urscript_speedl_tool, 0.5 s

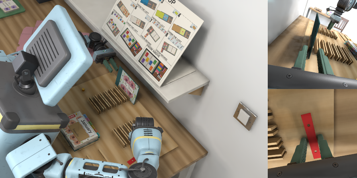R 162 1360 910, 1 100 1, 66 0 -76, 27. L 31 1309 1388, 54 17 -83, -81 -16 -56, 24. Base. Camera 1380, 7 72 69, 99 -10 0

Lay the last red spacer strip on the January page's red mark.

speedl(in_tool([-0.001, -0.001, -0.023, 0.00, 0.00, 0.00]), a=5) # right
rq_move(255) # right
speedl(in_tool([0.000, 0.000, 0.000, 0.00, 0.00, 0.00]), a=5) # left
rq_move(199) # left
set_base([0.000, 0.000, 0.000])
